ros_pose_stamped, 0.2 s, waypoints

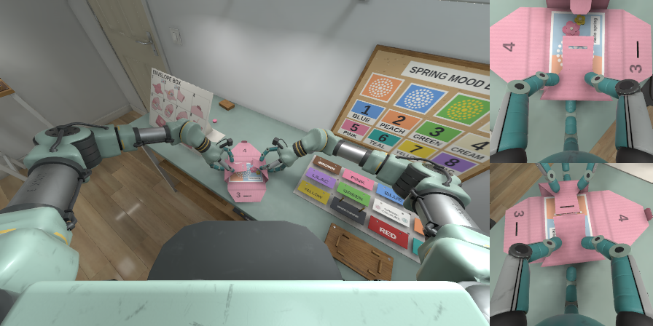R 527 -85 60, 5 74 -67, 84 -39 -37, 49, tips 0 -25 147, 22 13 146, -40 23 147. L 530 71 47, 3 -52 -85, -83 -48 26, 44, tips 0 31 146, 25 -15 146, -26 -16 146. Base. Head 0 52. Camera 102 0 620, 61 0 -79, 0 -100 0
right_pose: {position: {x: 0.5266, y: -0.0847, z: 0.0597}, orientation: {x: -0.805, y: -0.430, z: -0.217, w: 0.346}}
right_gripper: {position: 0.0488}
right_thumb: {thumb_x: 0.0000, thumb_y: -0.0249, thumb_z: 0.1465}
right_index: {index_x: 0.0221, index_y: 0.0127, index_z: 0.1465}
right_middle: {middle_x: -0.0405, middle_y: 0.0234, middle_z: 0.1468}
left_pose: {position: {x: 0.5303, y: 0.0713, z: 0.0466}, orientation: {x: 0.850, y: -0.453, z: 0.142, w: 0.230}}
left_gripper: {position: 0.0438}
left_thumb: {thumb_x: 0.0000, thumb_y: 0.0308, thumb_z: 0.1463}
left_index: {index_x: 0.0247, index_y: -0.0147, index_z: 0.1456}
left_middle: {middle_x: -0.0255, middle_y: -0.0161, middle_z: 0.1464}
base: {forward: 0.0000, left: 0.0000, turn_left: 0.000}
head: {pan: 0.000, tilt: 0.907}

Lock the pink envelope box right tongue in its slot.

right_pose: {position: {x: 0.5269, y: -0.0802, z: 0.0769}, orientation: {x: -0.811, y: -0.433, z: -0.209, w: 0.333}}
right_index: {index_x: 0.0218, index_y: 0.0126, index_z: 0.1464}
right_middle: {middle_x: -0.0408, middle_y: 0.0236, middle_z: 0.1468}
left_pose: {position: {x: 0.5306, y: 0.0697, z: 0.0408}, orientation: {x: 0.855, y: -0.455, z: 0.131, w: 0.212}}
left_gripper: {position: 0.0442}
left_thumb: {thumb_x: 0.0000, thumb_y: 0.0300, thumb_z: 0.1463}
left_index: {index_x: 0.0257, index_y: -0.0148, index_z: 0.1456}
left_middle: {middle_x: -0.0265, middle_y: -0.0151, middle_z: 0.1464}
head: {pan: -0.002, tilt: 0.906}
